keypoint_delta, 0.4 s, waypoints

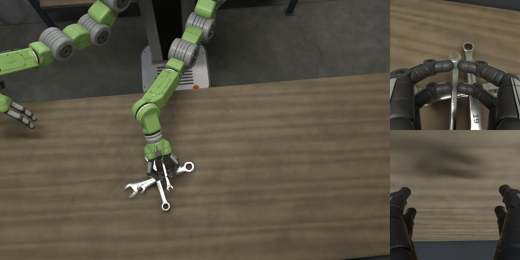R -668 1045 345, 3 94 -34, 100 0 9, 126, tips 18 -74 147, 18 74 147, -18 74 147, -18 -74 147. L -97 1083 155, 24 59 -77, -95 0 -30, 4, tips 18 10 131, 18 -10 131, -18 -11 131, -18 10 131. Camera 1153, 0 96 30, 100 -1 0

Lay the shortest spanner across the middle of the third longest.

R500500500500500500500499500i500500500m500500500 L460516481510499500517499507t500500500i500500501m500508495r500493496
